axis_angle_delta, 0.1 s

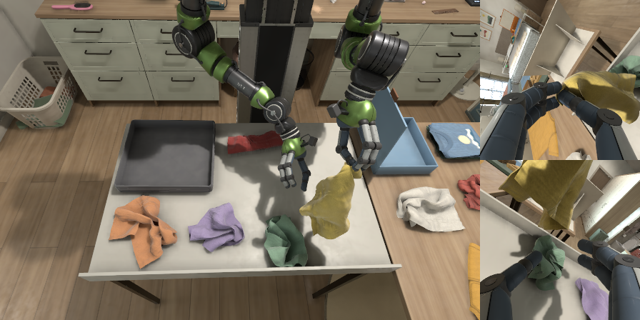R 447 30 159, 97 -2 -23, 13 -76 63, 48, tips 0 -33 145, 12 32 147, -12 32 147. L 513 111 366, 87 0 -50, -45 -41 -79, 0, tips 0 6 143, 12 -6 144, -12 -6 145. Base. Camera 828 -177 868, -55 5 -83, 4 100 3

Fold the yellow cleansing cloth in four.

right position: 1.2 0.3 0.4; rotation: -0.77 -0.63 0.10 10.5; gripper: 4.8; thumb: 0.0 0.0 0.0; index: 0.0 0.0 0.0; middle: 0.0 0.0 0.0
left position: 0.0 0.0 0.0; thumb: 0.0 -0.8 -0.3; index: 0.0 0.6 -0.2; middle: 0.0 0.7 -0.3
base: 0.0 0.0 0.0
